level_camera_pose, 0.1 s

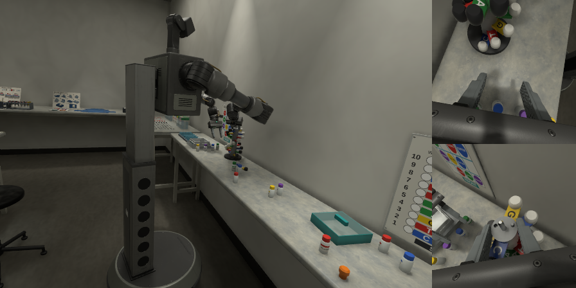R 166 239 1527, 25 64 72, 94 0 -33, 41. L 42 331 1638, 26 84 -47, -88 1 -47, 58. Base. Camera 467, 2 24 97, 100 -9 0
R542560632525564572594500467041 L511583659526584453412501453058 B500500500

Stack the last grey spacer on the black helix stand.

R542560632525565572594500467055 L511583659526584453412500453058
